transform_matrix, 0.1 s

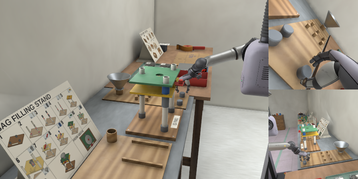R 411 -337 40, 0 0 -100, 100 2 0, 42, tips 13 12 105, 19 67 105, 5 66 105, -8 34 56. Base. Camera 248 1103 617, 29 -88 -37, -95 -31 -1
matrix: -0.018 1.000 -0.002 0.411 1.000 0.018 -0.003 -0.337 -0.003 -0.002 -1.000 0.040; gripper: 0.042; thumb: 0.013 0.012 0.105; index: 0.019 0.067 0.105; middle: 0.005 0.066 0.105; ring: -0.008 0.034 0.056
base: 0.000 0.000 0.000

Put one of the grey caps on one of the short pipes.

matrix: -0.018 1.000 -0.002 0.412 1.000 0.018 -0.003 -0.338 -0.003 -0.002 -1.000 0.022; gripper: 0.034; thumb: 0.013 0.016 0.105; index: 0.019 0.062 0.105; middle: 0.005 0.062 0.105
